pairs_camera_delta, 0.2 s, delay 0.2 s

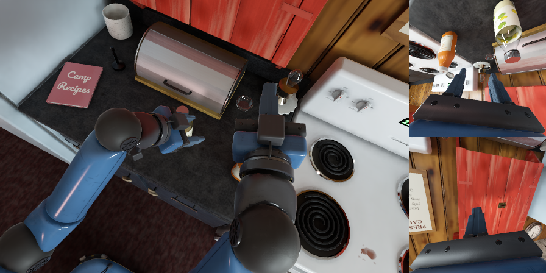R 107 -72 357, 18 -85 50, -98 -9 20, 0. L -30 -18 558, 53 -3 85, -40 -89 22, 52. Camera 756, 10 -41 -90

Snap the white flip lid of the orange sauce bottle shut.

R: position x=+66 y=+22 z=+91 rotation rx=-17.3 ry=-5.8 rz=-2.1 | L: position x=+67 y=+90 z=+21 rotation rx=+0.8 ry=+7.2 rz=-7.9
